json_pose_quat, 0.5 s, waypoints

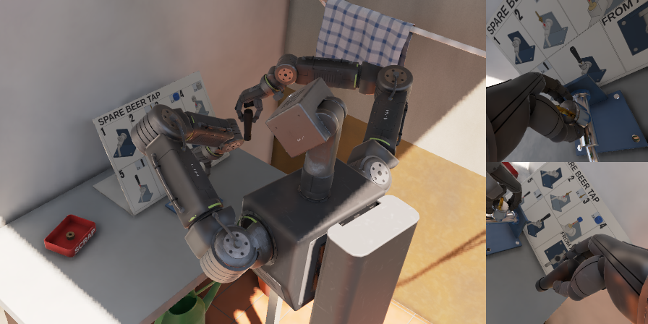R 534 -237 220, 0 0 -100, 79 61 0, 20, tips 13 22 104, 21 56 105, 4 55 105, -9 36 47, -19 35 43. L 505 -27 119, 0 -1 -100, -88 -48 0, 41, tips 13 -12 104, 20 -65 105, 5 -66 105, -8 -33 54, -18 -33 49. Base. Camera -521 727 1130, 59 -54 -60, -63 -77 6
{"right": {"position": [0.534, -0.237, 0.220], "rotation": [0.000, 0.443, 0.896, 0.001], "gripper": 0.020, "thumb": [0.013, 0.022, 0.104], "index": [0.021, 0.056, 0.105], "middle": [0.004, 0.055, 0.105], "ring": [-0.009, 0.036, 0.047], "little": [-0.019, 0.035, 0.043]}, "left": {"position": [0.505, -0.027, 0.119], "rotation": [0.003, 0.859, -0.512, 0.001], "gripper": 0.041, "thumb": [0.013, -0.012, 0.104], "index": [0.020, -0.065, 0.105], "middle": [0.005, -0.066, 0.105], "ring": [-0.008, -0.033, 0.054], "little": [-0.018, -0.033, 0.049]}, "base": [0.000, 0.000, 0.000]}

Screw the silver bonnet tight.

{"right": {"position": [0.534, -0.236, 0.220], "gripper": 0.005, "thumb": [0.014, 0.035, 0.101], "index": [0.019, 0.049, 0.104], "middle": [0.005, 0.050, 0.104], "little": [-0.018, 0.035, 0.043]}, "left": {"position": [0.503, -0.027, 0.120], "rotation": [-0.004, 0.966, -0.258, 0.001], "thumb": [0.013, -0.013, 0.104], "middle": [0.005, -0.065, 0.105], "ring": [-0.008, -0.034, 0.055]}}
